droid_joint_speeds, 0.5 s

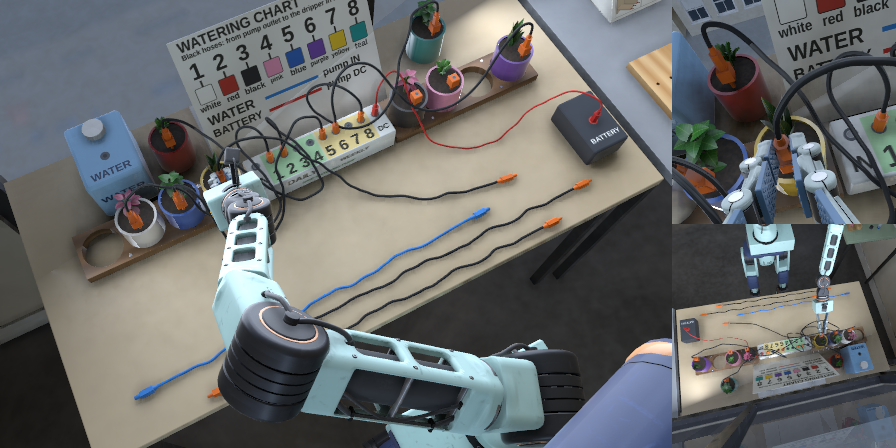R joints -65 57 -48 109 -29 -14 -103, 638 219 157, 72 0 -69, 0 -100 0, 13. Torso joints 436. Base. Camera 47 268 1200, 36 -18 -92, -45 -89 -1

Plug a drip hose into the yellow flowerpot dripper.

[0.00, 0.01, 0.00, 0.00, 0.00, 0.00, 0.00, 1.00, 0.000, 0.000, 0.000, 0.000]
